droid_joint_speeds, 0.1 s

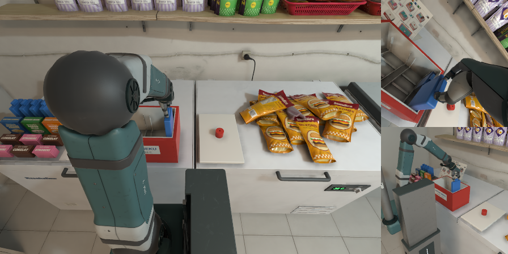R joints 94 8 123 13 -3, 42 -489 320, -3 1 -100, -2 -100 -1, 21, tips 15 22 124, 15 71 125, 6 45 62. Torso joints 755. Base. Head -90 48. Camera -60 94 865, 0 -67 -74, -100 0 0

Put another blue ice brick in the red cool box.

[0.00, 0.12, 0.04, -0.15, 0.00, 0.94, 0.000, 0.000, 0.000, 0.000, 0.000, 0.000, 0.000, 0.000, 0.000, 0.000, 0.000, 0.000, 0.00, 0.00, 0.00]
